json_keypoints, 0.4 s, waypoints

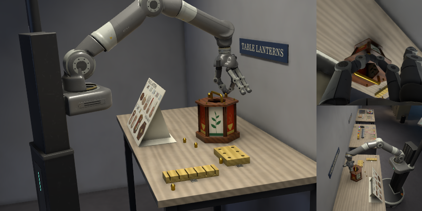R 745 -96 221, 2 0 -100, 30 -95 1, 0, tips 0 -8 173, 30 107 171, 0 8 177, -30 111 168. Base. Camera -483 -1592 614, 48 85 -23, 86 -50 -6
{"arm": {"points": [742.5, -95.8, 340.6, 741.7, -86.5, 220.6, 747.8, -105.6, 220.7], "thumb": [0.0, -8.2, 173.4], "index": [30.3, 106.9, 171.0], "middle": [0.0, 8.3, 177.3], "ring": [-30.3, 110.6, 168.0]}, "base": [0.0, 0.0, 0.000]}

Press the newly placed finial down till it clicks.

{"arm": {"points": [742.7, -95.5, 351.1, 740.3, -86.0, 231.1, 746.3, -105.0, 231.1], "thumb": [0.0, -7.2, 173.8], "index": [30.3, 119.3, 162.1], "middle": [0.0, 0.1, 174.8], "ring": [-30.3, 114.8, 164.5]}}
